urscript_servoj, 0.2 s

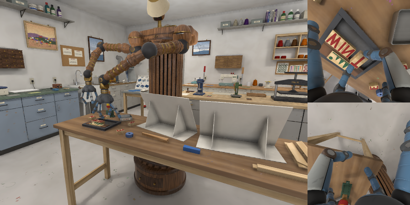R joints 91 101 -134 115 81 -46 -126, 392 -610 907, 0 0 -100, -86 51 0, 58, tips 0 -39 179, 147 0 157, 0 39 179, -146 0 157. L joints -6 83 -118 78 88 -61 87, 592 -200 876, 0 0 -100, -100 -2 0, 46, tips 0 33 179, 136 0 166, 0 -33 179, -136 0 165. Torso joints 453. Base. Camera 1493 707 1236, -87 -46 -20, -47 88 0
servoj([1.5885, 1.7548, -2.3340, 2.0024, 1.4055, -0.7979, -2.1965]) # right
rq_move(179) # right
set_thumb([0.000, -0.039, 0.179]) # right
set_index([0.147, 0.000, 0.157]) # right
set_middle([0.000, 0.039, 0.179]) # right
set_ring([-0.146, 0.000, 0.157]) # right
servoj([-0.0976, 1.4546, -2.0589, 1.3594, 1.5439, -1.0629, 1.5180]) # left
rq_move(195) # left
set_thumb([0.000, 0.033, 0.179]) # left
set_index([0.136, 0.000, 0.166]) # left
set_middle([0.000, -0.033, 0.179]) # left
set_ring([-0.136, 0.000, 0.165]) # left
set_torso([0.453])
set_base([0.000, 0.000, 0.0000])

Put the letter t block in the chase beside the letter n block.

servoj([1.5889, 1.7544, -2.3342, 2.0014, 1.4064, -0.7976, -2.1979]) # right
set_ring([-0.147, 0.000, 0.157]) # right
servoj([-0.0972, 1.4516, -2.0597, 1.3601, 1.5402, -1.0599, 1.5198]) # left
rq_move(214) # left
set_thumb([0.000, 0.029, 0.178]) # left
set_middle([0.000, -0.028, 0.177]) # left
set_ring([-0.137, 0.000, 0.165]) # left
set_base([0.000, 0.000, -0.0003])
